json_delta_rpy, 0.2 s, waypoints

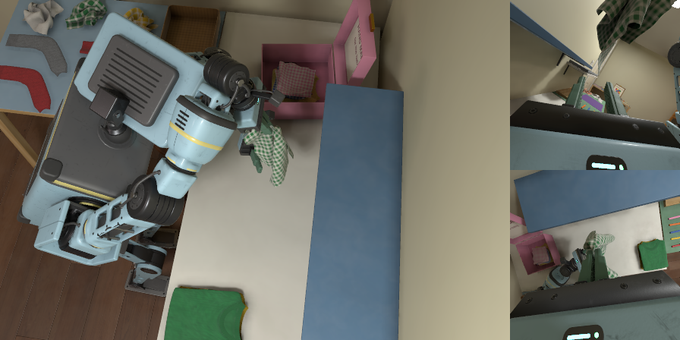R 512 -11 1331, 40 1 -91, 0 -100 -1, 3. L 513 12 1077, 36 -88 31, -91 -26 31, 36. Base. Camera 578 -639 2399, -7 43 -90, 99 13 -1

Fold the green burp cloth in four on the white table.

{"right": {"position": {"x": 0.6, "y": -0.1, "z": 6.4}, "rotation": {"roll": -0.1, "pitch": -0.1, "yaw": 0.0}, "grip": 0.05}, "left": {"position": {"x": 3.0, "y": -6.1, "z": 13.0}, "rotation": {"roll": -1.8, "pitch": -0.4, "yaw": 0.4}, "grip": 0.30}}
